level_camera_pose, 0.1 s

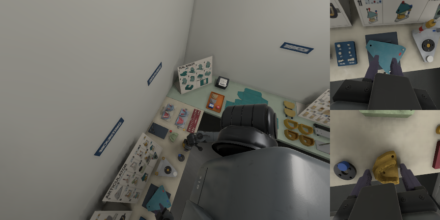R 193 989 185, 0 100 0, 40 0 92, 75. L -36 873 -212, -32 91 28, 66 0 75, 32. Base. Camera 1019, 0 88 48, 100 0 0
R548747296500600500540500592075 L491718197468591528566500575032 B500500500

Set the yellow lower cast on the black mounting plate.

R548749296
